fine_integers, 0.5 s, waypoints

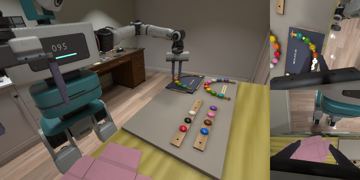R 305 -139 1053, 0 0 -100, 0 100 0, 128. L 274 579 874, 0 0 -100, -88 -47 0, 24. Base. Camera 666 -126 1221, -67 58 -47, 69 71 -10
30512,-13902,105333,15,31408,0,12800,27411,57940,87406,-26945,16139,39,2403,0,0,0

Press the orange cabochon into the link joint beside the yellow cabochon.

30511,-13900,105330,14,31409,-1,12800,27384,57975,85259,-26917,16185,20,13,4,-4,-5
